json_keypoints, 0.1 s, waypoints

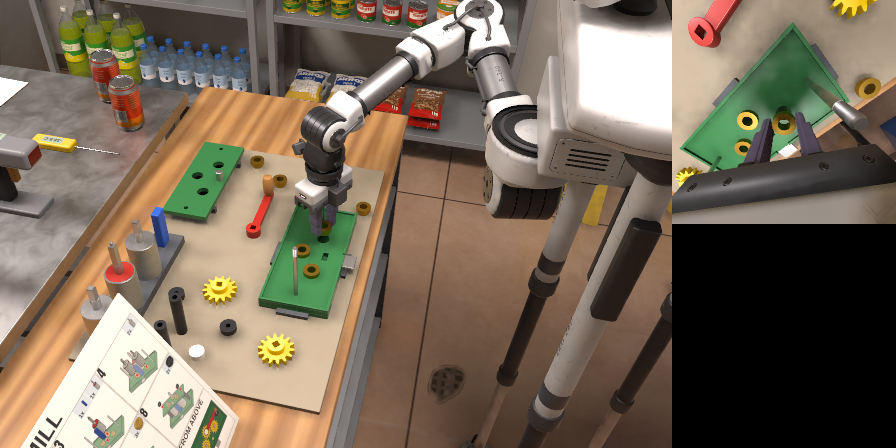R 574 -72 71, -1 0 -100, -50 -87 1, 31. Base. Camera 372 836 938, 14 -72 -68, -98 -22 3
{"arm": {"points": [575.1, -71.5, 190.7, 587.0, -49.9, 70.5, 561.7, -94.2, 70.8]}, "base": [0.0, 0.0, 0.000]}

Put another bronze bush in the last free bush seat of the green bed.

{"arm": {"points": [575.0, -71.5, 183.7, 579.5, -63.4, 63.7, 569.5, -80.8, 63.8]}, "base": [0.2, 0.2, 0.000]}
